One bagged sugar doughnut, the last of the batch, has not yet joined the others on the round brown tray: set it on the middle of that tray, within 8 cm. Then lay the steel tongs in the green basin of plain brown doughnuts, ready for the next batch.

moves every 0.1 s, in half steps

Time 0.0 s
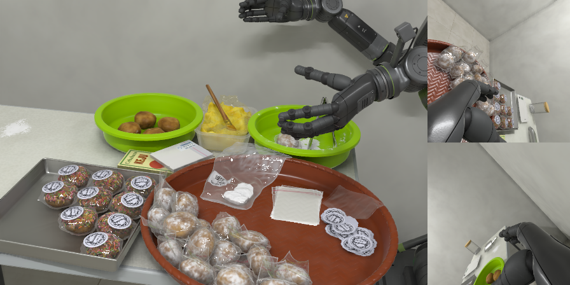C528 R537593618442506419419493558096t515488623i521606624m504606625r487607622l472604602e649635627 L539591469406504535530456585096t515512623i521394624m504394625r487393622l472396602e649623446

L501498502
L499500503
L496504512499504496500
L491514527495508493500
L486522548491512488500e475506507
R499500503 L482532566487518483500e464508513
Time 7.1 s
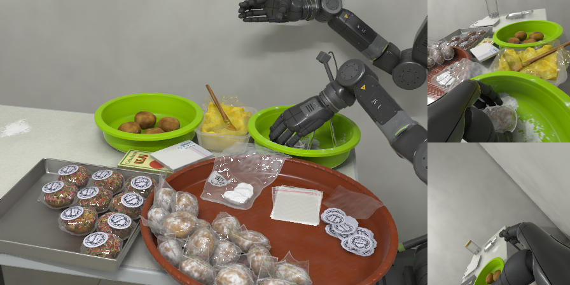C528 R536593618442506419419493558096t515488623i521606624m504606625r487607622l472604602e649635627 L549648538481591538590500545046t515485625i521424625m504423625r487427622l473426609e610621459

L500486500
L500480500m500501500l500501500
L501474502i500501500
L501462497
L500446494m500501500r500502500
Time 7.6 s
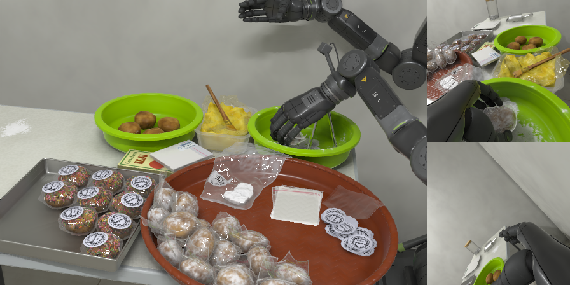C528 R536593618442506419419493558096t515488623i521606624m504606625r487607622l472604602e649635627 L549642538481590538589500545044t515483624i521425625m504424625r487428622l473427609e608620459

L497438486l500501500e476480494
L495438481t500498500e478476487
L495450476
L497462480
L499478485i500501500m500501500
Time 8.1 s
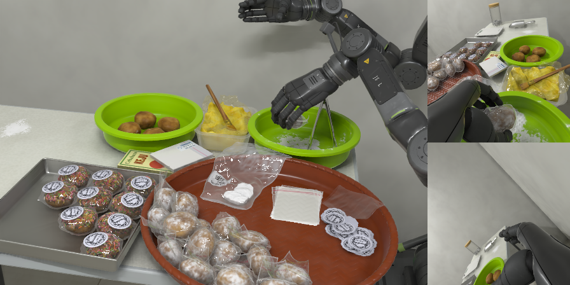C528 R536593618442506419419493558096t515488623i521606624m504606625r487607622l472604602e649635627 L548630533481590538590500545043t516483624i521425625m504424625r487429622l473428609e604615457

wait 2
L500498500t500498500
hold
L499498498
L499496485500496500500t500498500m500501500l500501500
L496492467500492500500
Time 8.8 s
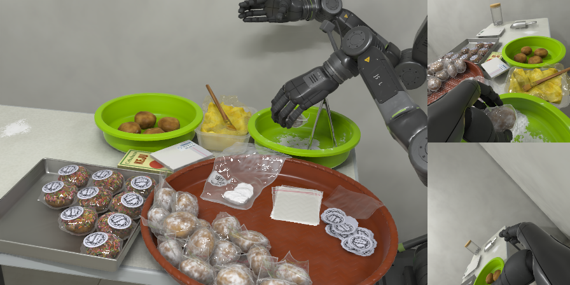C528 R536593618442506419419493558096t515488623i521606624m504606625r487607622l472604602e649635627 L548629531480591538589500546042t516482624i521426625m504425625r487429622l472428609e604614456

L493488445500484500500i500501500r500501500
L490486427500480500500t500497500
L488484409500474500500m500501500r500502500e521472447
L485484397500472500500e527466441
L483486389498470501500i500501500l500501500e531462440
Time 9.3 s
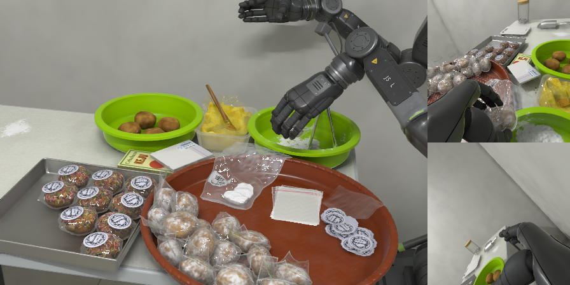C528 R536593618442507419419493558096t515488623i521606624m504606625r487607622l472604602e649635627 L544625510473590533578500563041t516481624i521426625m504426625r487430622l472429609e609609445

L484492387498470501500m500501500e536460442
L484496387500470500500e539458443
L485498388500470500500i500501500e538458448
L482500387500470500500t499497500m500501500e538456452
L483502389499470498500r500502499e535454457
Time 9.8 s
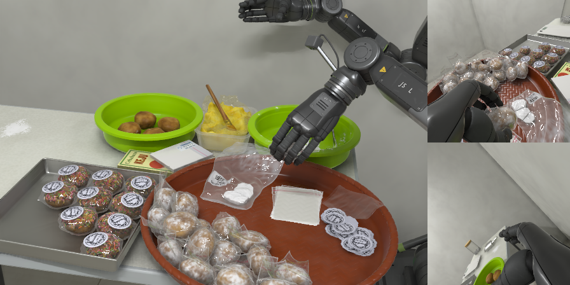C528 R536593618442507419419493558096t515488623i521606624m504606625r487607622l472604602e649635627 L539625481466590525559500581039t515481625i521427625m504426625r487431622l472429609e619599431

L483504389500470500500i500501500l500501500
L483510391498472501500i500502500m500502500
L485532401498474501500
L489552417498476501500r500502500l500501500
L492568443498482501500
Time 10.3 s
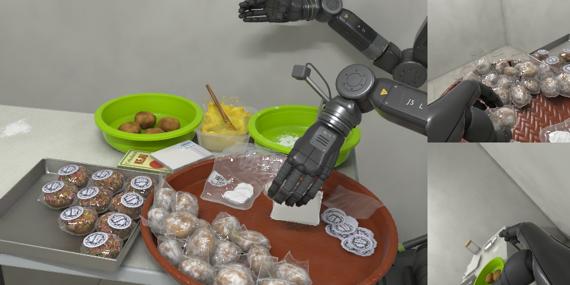C528 R536593617442507419419493558096t515488623i521606624m504606625r487607622l472604602e649634627 L535633456461591517540500592038t515481625i521428625m504428625r487432621l472431609e627591424

L496568467500488500500l500501500e509520507
L499562485m500501500e505522509
L500548494l500501500e503520509
L500538500498498501500e502518510
L501528502e501514508
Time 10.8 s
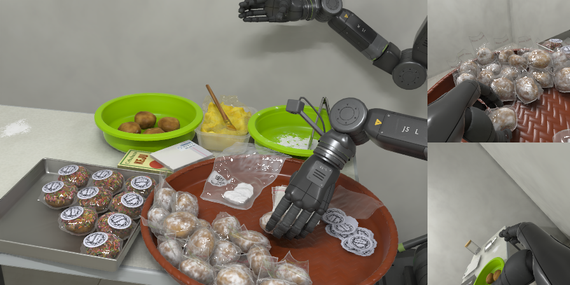C528 R536593617442507419419493558096t515488623i521606624m504606625r487607622l472604602e649635627 L535647453460591515536500593038t515481625i521428625m504428626r487433622l472432609e628596426

L501516502
hold
L501498502
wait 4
L499498503
hold
hold
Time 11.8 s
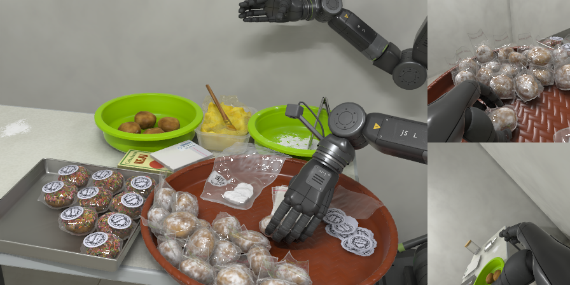C528 R536593617442507419419493558096t515488623i521606624m504606625r487607622l472604602e649635627 L535648453460591515536501593037t515481625i521428625m504428626r487433622l472432609e628597426

hold
Lt500499500i500499500m500499500r500499500l500499500
Lt500504500i500494500m500494500r500492501l500492501
Lt500510500i500488500m500488500r500484500l500482500
Lt500511500i500487500m500487500r501484500l500482499
Lr500488499
hold
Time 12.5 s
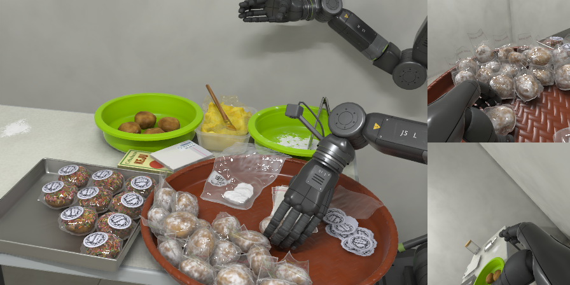C528 R536593617442507419419493558096t515488623i521606624m504606625r487607622l472604602e649635627 L535648453460591515536501593062t515491625i521415625m504414626r488415622l472412609e628597427

Lr500498500l501499500
hold
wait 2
L501482502
L501464504
L503442508500504500500
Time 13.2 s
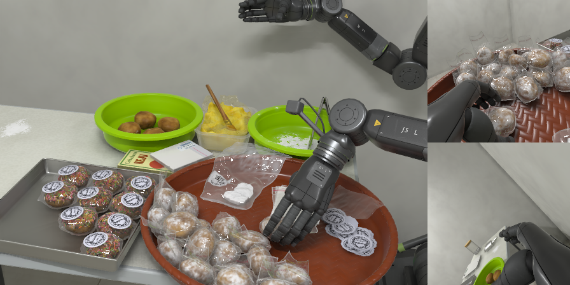C528 R536593617442507419419493558096t515488623i521606624m504606625r487607622l472604602e649635627 L535645453460590515536501593064t515493625i521414625m504413626r488413622l473411609e628596426

L506430517500508500500
L511420534500514500500
L516418554502522499500t500499500i500503500m500503500r500503500l500503500
L519428574502532499500i500501500m500501500
L518444585503536501500i500501500e490480495
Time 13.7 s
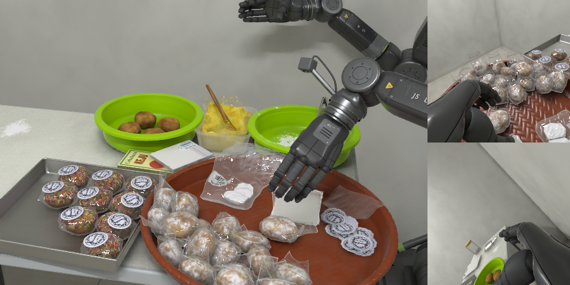C528 R536593617442507419419493558096t515488623i521606624m504606625r487607622l472604602e649635627 L538627463463590521549500587062t515492625i521415625m504415626r488415622l473414609e627589423

L517466592503538501500t500497500i500502500m500502500
L514482591503540501500t500499500i500501500m500501500
L512494591503540501500i500501500m500502500
L512494589503540501500t500499500i500501500
L512496589504540500500
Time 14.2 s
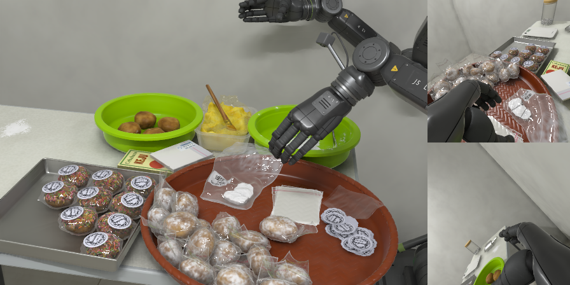C528 R536593617442507419419493558096t515488623i521606624m504606625r487607622l472604602e649635627 L542623486471590534575499566059t515491625i521416625m504416626r488416622l473414609e623592425

L511496588503538501500t500500499
L510498590503540501500t500499500
L510498590503540501500e473524525
L511498588503538501500e471522526
L514498591503538501500
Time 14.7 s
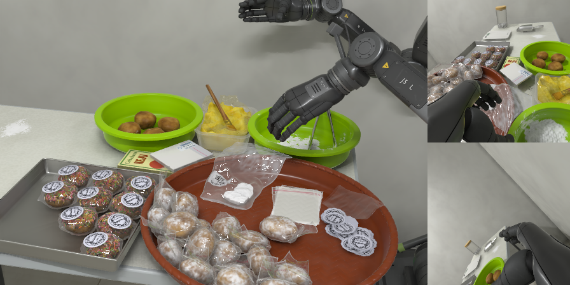C528 R536593618442507419419493558096t515488623i521606624m504606625r487607622l472604602e649635627 L545622508484589543593499537058t515489625i521417625m504417626r488416622l473414609e617598431

L521500592504540500500
L527502590504540500500
L542508591503538501500
L554512589503536501500
L566516582503536501500
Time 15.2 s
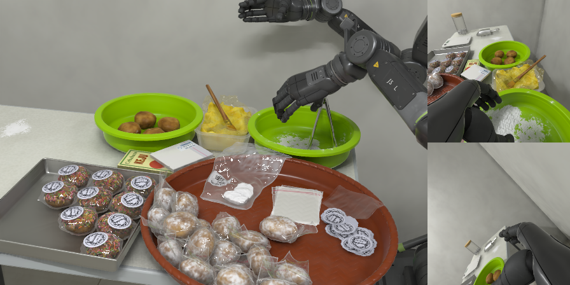C528 R536593618442507419419493558096t515488623i521606624m504606625r487607622l472604602e649635627 L554624531499588548600499504057t515489625i521417625m504417626r488416622l473414609e611606440

L569516573503532501500
L566516559503526501500e502520518
L558514547502520499500e501516515
L542510534502514499500
L528508524502510499500
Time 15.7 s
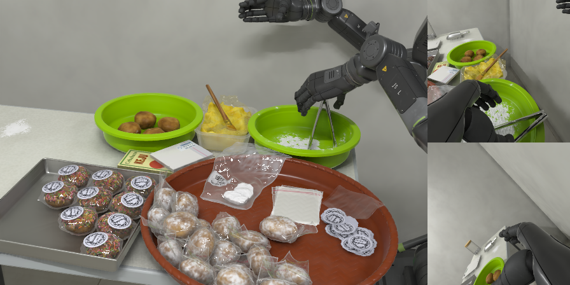C528 R537593618442506419419493558096t515488623i521606624m504606625r487607622l472604602e649635627 L569628545509587549599500483057t515489625i521417625m504417626r488416622l473414609e612611445

hold
L506500504500502500500
hold
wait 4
L499500498
hold
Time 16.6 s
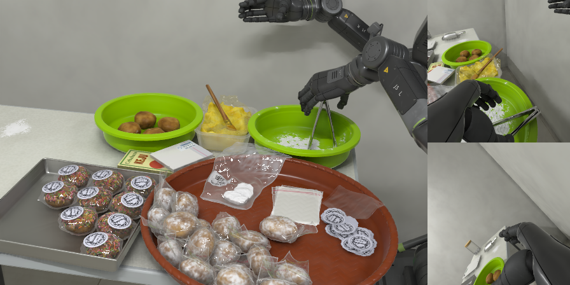C528 R536593618442506419419493558096t515488623i521606624m504606625r487607622l472604602e649635627 L571628547510587549598500481057t515489625i521417625m504417626r488416622l473414609e612612446

hold
hold
L500512500
L501526502
L503538501
L500542500
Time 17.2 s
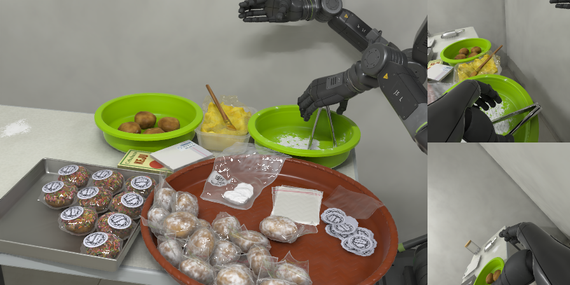C528 R536593618442506419419493558096t515488623i521606624m504606625r487607622l472604602e649635627 L571633547510587549598500481057t515489625i521417625m504417626r488416622l473414609e614613445

L500542500
L500536500
L501530502
L500524500
hold
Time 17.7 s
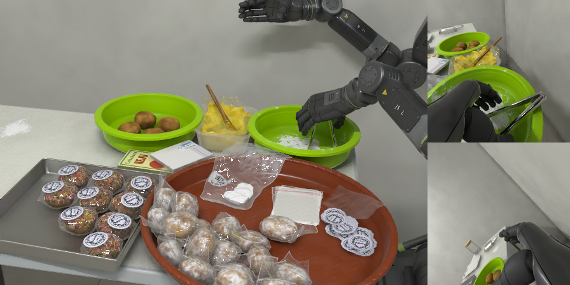C528 R537593618442506419419493558096t515488623i521606624m504606625r487607622l472604602e649635627 L571642547510587549598500481057t515489625i521417625m504417626r488416622l473414609e618615445

hold
hold
Lt500495500i500506500m500506500r500506500l500506500
Lt500490500i500511500m500512500r500511500l500511500
L500500500t500489500i500512500m500513500r500512500l500512500
Lt500490500i500505500m500506500r500505500l500504500
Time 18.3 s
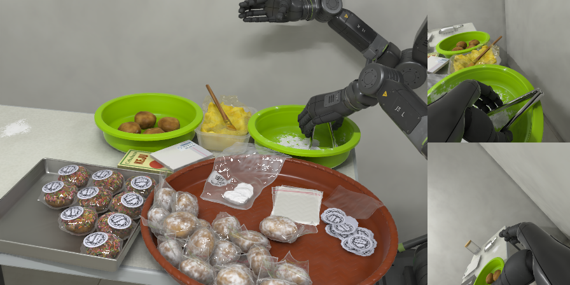C528 R536593618442506419419493558096t515488623i521606624m504606625r487607622l472604602e649635627 L571643547510587549598500481041t516482625i521427625m504426626r487425622l473425609e619615445

Lt499500499i500502500m500501499l500505500
Lt500498499i500501500m500501499r500501500l500504500
Li500502499
Lt500494499i500503499m500503499l500504500
Lm500503500
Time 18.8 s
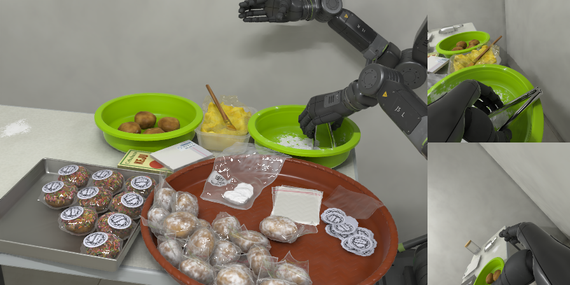C528 R536593618442506419419493558096t515488623i521606624m504606625r487607622l472604602e649635627 L571643546510587549598500481037t515481624i521429625m504429625r488428622l473430609e619615445

Li500502500m500502500r500501500
Li500503500m500502500
Ll500501500
Li500503500m500502500r500501500
Lt501496500l500502500
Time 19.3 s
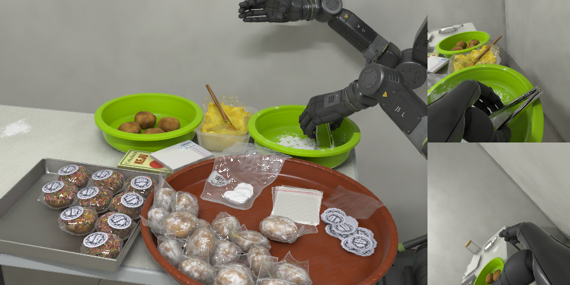C528 R536593618442506419419493558096t515488623i521606624m504606625r487607622l472604602e649635627 L571643546510587549598500481033t515479624i521431625m504431625r488429622l472433609e619615445

hold
Lt501495500i500503500m500502500r500501500
Ll500502500
Li500504499m500503499
L500496500t500496499i500504499m500503499r500501500l500502500
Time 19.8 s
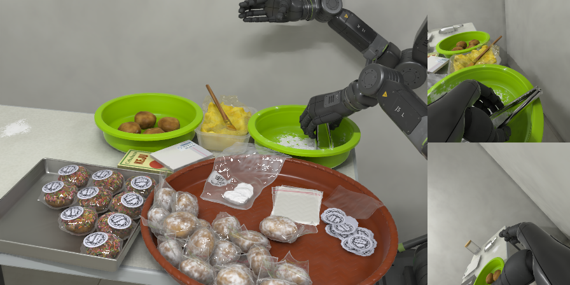C528 R536593618442506419419493558096t515488623i521606624m504606625r487607622l472604602e649635627 L571643547510587549598500481029t516476624i521432625m504432625r488430622l472435609e619615445

L500494500t500497500
L500492500t500498500i500502500m500501500
L500490500t500499500r500501500
L500484500i500501500
L500472500
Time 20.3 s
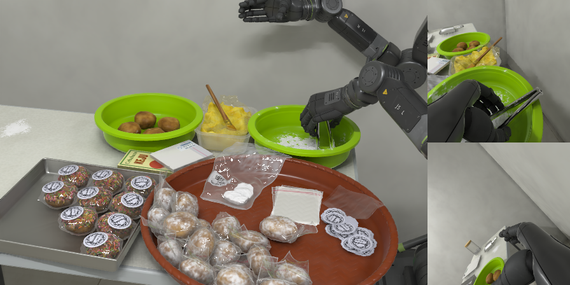C528 R536593618442506419419493558096t515488623i521606624m504606625r487607622l472604602e649635627 L571641546510587549598500481029t515477625i521433625m504433625r488432622l472436609e618615445

L498458501t500498500
L494442502
L488434502t500498500e462482506
L479436501e458480507
L477450500t500498499i500501500e462482507
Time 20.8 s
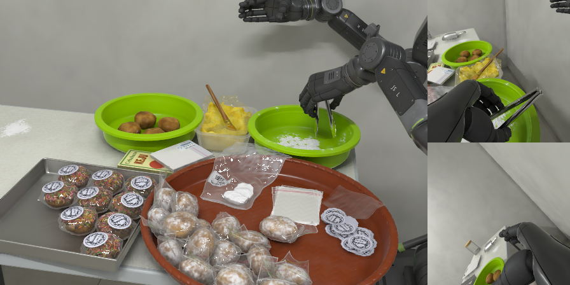C528 R536593618442506419419493558096t515488623i521606624m504606625r487607622l472604602e649635627 L569628547509587549598500481030t515478625i521433625m504433625r488432622l472436609e611612446

L479464501e473488508
L485478501e483492506
L494488500l500501500
hold
L501498502501500502500
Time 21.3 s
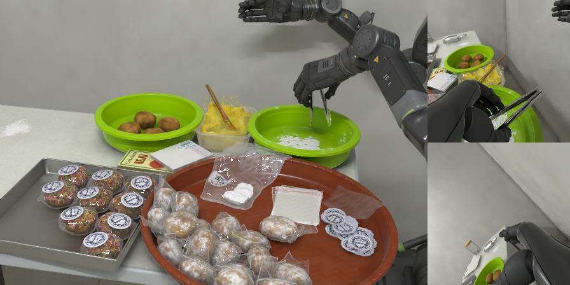C528 R536593618442506419419493558096t515488623i521606624m504606625r487607622l472604602e649635627 L566623547510587549598500481030t515478624i521433626m504433625r488432622l472437609e607610447

hold
hold
L485496501498498501500
L467492504497498503500
L443486508496498506500
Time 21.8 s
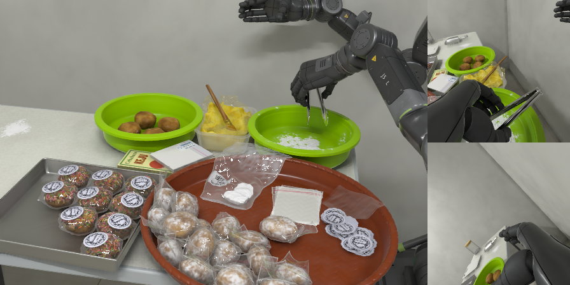C528 R537593618442506419419493558096t515488623i521606624m504606625r487607622l472604602e649635627 L563622547508587548598501482030t515478624i521433626m504433625r488432622l472437609e605610449

L427484510495496508500
L406480511493494511500
L393480511492494514500
L388482514492494514500
L386488514492494514500e453482545
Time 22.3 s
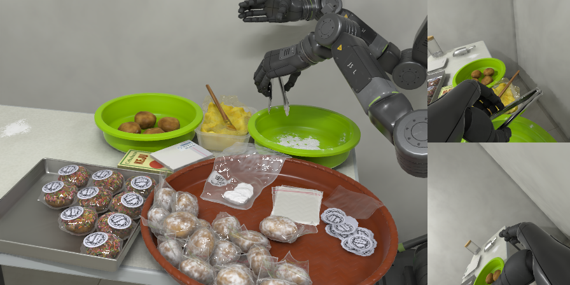C528 R536593618442507419419493558096t515488623i521606624m504606625r487607622l472604602e649635627 L539618550499590543599509485030t515478624i521433626m504433625r488432622l472437609e594608458

L385492512492492514500e453480545
L385496512492492514500e458480547
L385498512492494514500
L385498512492494514500
L385500512492494514500
